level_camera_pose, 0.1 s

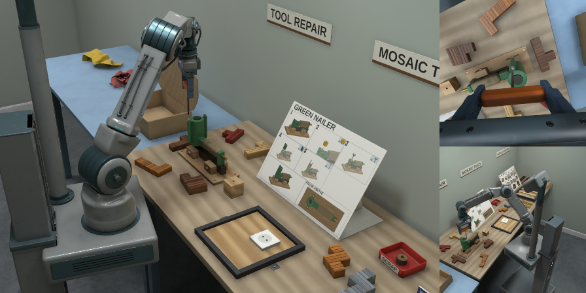R -113 699 1715, -1 100 -1, -25 1 97, 83. Base. Camera 980, 0 48 88, 100 0 0
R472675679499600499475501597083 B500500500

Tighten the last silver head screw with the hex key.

R472674679500600499435501576073
